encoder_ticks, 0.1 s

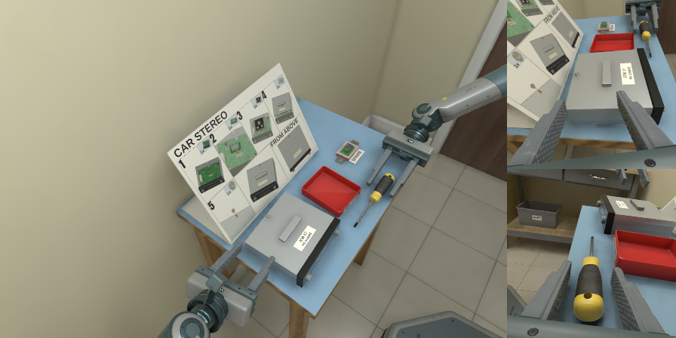R joints 41 65 -80 98 -21 43 -116, 479 -223 23, 10 94 -32, 99 -11 0, 56. L joints 34 37 -28 87 102 -74 115, 639 167 102, 10 -88 -47, -99 -11 0, 70. Torso joints 711. Base. Camera 406 423 815, 40 -50 -77, -82 -56 -7
2519,2793,1132,3159,1810,2537,729,56,2435,2474,1731,3037,3204,1212,3353,70,711,0,0,2048

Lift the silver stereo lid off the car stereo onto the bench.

2617,2828,1089,3241,1717,2493,873,56,2435,2474,1731,3038,3204,1212,3352,70,712,0,0,2048
